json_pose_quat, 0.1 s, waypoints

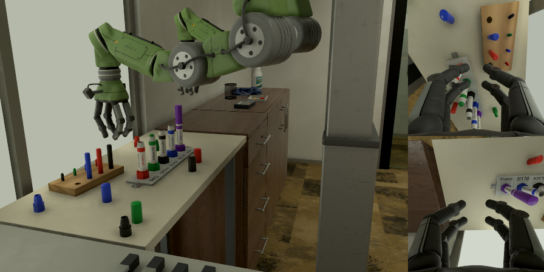R 442 -371 205, 0 0 -100, 0 100 0, 35, tips 18 -26 147, 18 26 146, -18 26 146, -18 -26 146. L 499 61 144, -1 0 -100, 96 -27 -1, 23, tips 19 20 147, 18 -20 147, -18 -19 147, -18 20 146. Base. Camera -81 947 398, 32 -91 -25, -94 -33 -2
{"right": {"position": [0.442, -0.371, 0.205], "rotation": [0.000, 0.000, -1.000, -0.001], "gripper": 0.035, "thumb": [0.018, -0.026, 0.147], "index": [0.018, 0.026, 0.146], "middle": [-0.018, 0.026, 0.146], "ring": [-0.018, -0.026, 0.146]}, "left": {"position": [0.499, 0.061, 0.144], "rotation": [0.002, -0.796, -0.605, 0.004], "gripper": 0.023, "thumb": [0.019, 0.020, 0.147], "index": [0.018, -0.020, 0.147], "middle": [-0.018, -0.019, 0.147], "ring": [-0.018, 0.020, 0.146]}, "base": [0.000, 0.000, 0.000]}

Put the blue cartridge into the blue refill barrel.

{"right": {"rotation": [0.000, 0.000, -1.000, 0.000], "gripper": 0.036, "index": [0.018, 0.026, 0.147], "middle": [-0.018, 0.026, 0.147], "ring": [-0.018, -0.026, 0.147]}, "left": {"position": [0.529, 0.105, 0.135], "rotation": [-0.001, -0.688, -0.726, 0.000], "index": [0.018, -0.019, 0.147], "middle": [-0.018, -0.019, 0.145], "ring": [-0.018, 0.019, 0.146]}}
